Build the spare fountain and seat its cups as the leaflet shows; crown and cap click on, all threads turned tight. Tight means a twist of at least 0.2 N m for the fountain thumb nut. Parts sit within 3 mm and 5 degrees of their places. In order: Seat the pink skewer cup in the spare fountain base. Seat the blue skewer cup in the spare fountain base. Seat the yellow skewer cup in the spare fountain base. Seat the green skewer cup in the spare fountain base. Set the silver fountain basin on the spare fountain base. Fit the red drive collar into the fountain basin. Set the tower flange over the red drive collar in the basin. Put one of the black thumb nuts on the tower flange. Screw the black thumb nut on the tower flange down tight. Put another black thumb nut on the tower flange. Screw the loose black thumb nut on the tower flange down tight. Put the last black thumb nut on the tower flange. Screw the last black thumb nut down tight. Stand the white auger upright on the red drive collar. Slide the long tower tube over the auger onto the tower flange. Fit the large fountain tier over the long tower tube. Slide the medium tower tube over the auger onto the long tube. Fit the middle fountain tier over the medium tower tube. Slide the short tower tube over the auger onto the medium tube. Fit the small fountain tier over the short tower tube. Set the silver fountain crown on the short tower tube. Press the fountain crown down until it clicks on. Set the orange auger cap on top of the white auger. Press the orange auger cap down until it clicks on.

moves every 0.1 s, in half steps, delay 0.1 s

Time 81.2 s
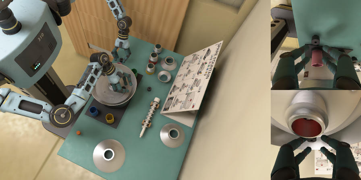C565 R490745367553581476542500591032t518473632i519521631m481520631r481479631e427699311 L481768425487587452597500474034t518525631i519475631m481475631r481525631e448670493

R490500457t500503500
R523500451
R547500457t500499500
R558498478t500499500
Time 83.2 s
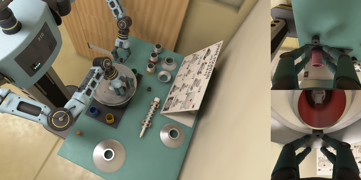C565 R495745361553581476542500591027t519479632i519521631m481520631r481479631e427697308 L481768425487587452597500474034t518525631i519475631m481475631r481525631e448670493

R447498541i500501500
R435498521t500502499
R436498503
R459498479t500509497
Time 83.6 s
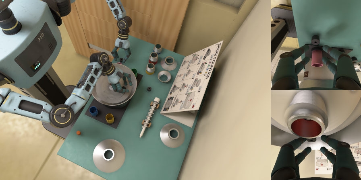C565 R490745367554581476542500591032t518472633i519521631m481520631r481479631e427698311 L481768425487587452597500474034t518525631i519475631m481475631r481525631e448670493

R490500457t500503499
R523500451t500501500
R548500456t500499501
R558498478
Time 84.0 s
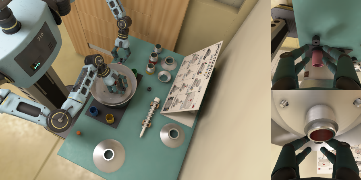C565 R486745363554581476542499591026t518480630i519522631m481520631r481479631e425699306 L481768426487587452597500474034t518525631i519475631m481475631r481525631e448670493

R559500494i500492499
R534500521i500491499e518486538
R505498540i500496500
R471498548i500499500
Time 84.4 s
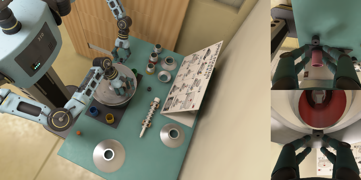C565 R495745361553581476542500591027t518479631i519522631m481520631r481479631e427697308 L481768425487587452597500474034t518525631i519475631m481475631r481525631e448670493

R447498541
R435498521
R436498503t501507498i500501500
R460498477t501508498
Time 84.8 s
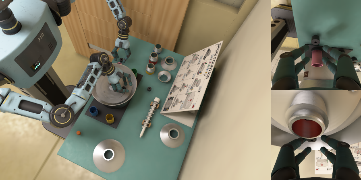C565 R490745367554581476542500591032t518473633i519520631m481520631r481479631e427698311 L481768425487587452597500474034t518525631i519475631m481475631r481525631e448670493

R489500459t500503499
R523500451t500501500
R546500459t500499500
R547498483
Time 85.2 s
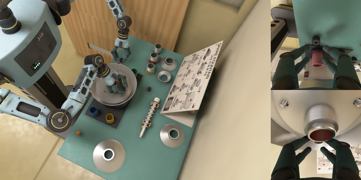C565 R486745363554581476542499591026t519480631i519522631m481520631r481479631e425699306 L481768426487587452597500474034t518525631i519475631m481475631r481525631e448670493

R538500501i500492498
R521500512i500491498
Ri500495499
Ri500499500
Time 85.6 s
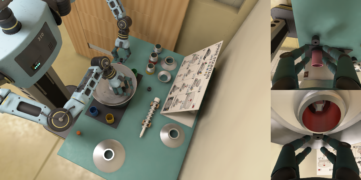C565 R493745361553581476542500591027t519479631i519522631m481520631r481479631e427698308 L481768425487587452597500474034t518525631i519475631m481475631r481525631e448670493

hold
hold
hold
hold
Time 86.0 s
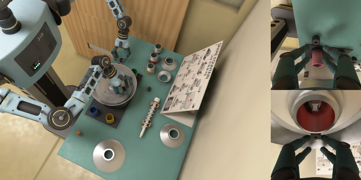C565 R493745362554581476542500591025t519479631i519520631m481520631r481479631e427697308 L481768425487587452597500474034t518525631i519475631m481475631r481525631e448670493

hold
hold
R497498498
hold
R497498498
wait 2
R503498511
R505498524
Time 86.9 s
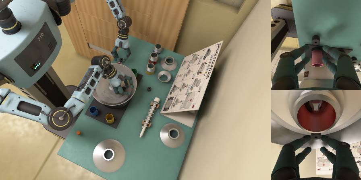C565 R493745362554581476542499591025t519479631i519520631m481520631r481479631e427697308 L481768425487587452597500474034t518525631i519475631m481475631r481525631e448670493

R486498533
R458498534
R440498521
R436498503t501507499
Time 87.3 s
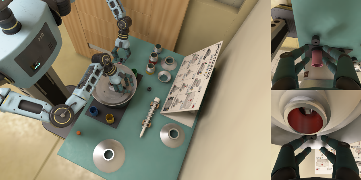C565 R492745366554581475542500591032t518473632i519520631m481520631r481479631e427698311 L481768425487587452597500474034t518525631i519475631m481475631r481525631e448670493

R460500477t500508498e491502467
R490500457t500503499
R526500450t500500501
R549500458t500499500
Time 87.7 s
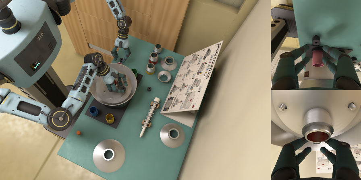C565 R485744364554581476542499591024t519480630i519520631m481520631r481479631e426699307 L481768426487586451597500474034t518525631i519475631m481475631r481525631e448670493

R559498476t500499500
R561500493t500499500
R535500520i500491498
R504498541i500496499
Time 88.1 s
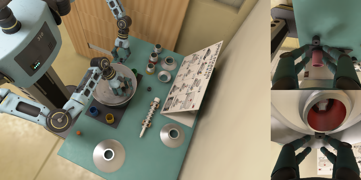C565 R494745360553581476542500591029t519479631i519524631m481520631r481479631e427697306 L481768426487587452597500474034t518525631i519475631m481475631r481525631e448670493

R469498547i500499500
R447498541
R435498521
R436498503t501507498
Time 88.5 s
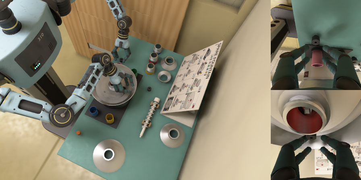C565 R492745366553581475542500591032t518473632i519521631m481520631r481479631e428698311 L481768425487587452597500474034t518525631i519475631m481475631r481525631e448670493

R460498477t501508498
R490500457t500503499
R526500450t500500501
R550500457e505482487
